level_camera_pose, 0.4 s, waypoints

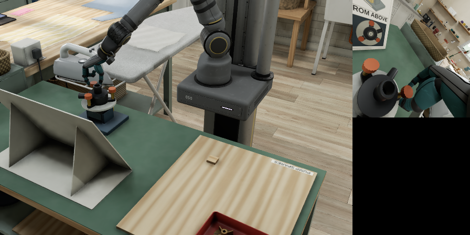R -288 677 1300, 1 100 1, -98 1 21, 18, tips 13 18 104, 12 60 106, 5 38 60. Base. Camera 811, 0 53 85, 100 -1 0
R428669575501600501402501521018t500500500i500500500m500500500 B500500500

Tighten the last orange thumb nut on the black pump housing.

R428670575501600501415501448018i500499500m500500501
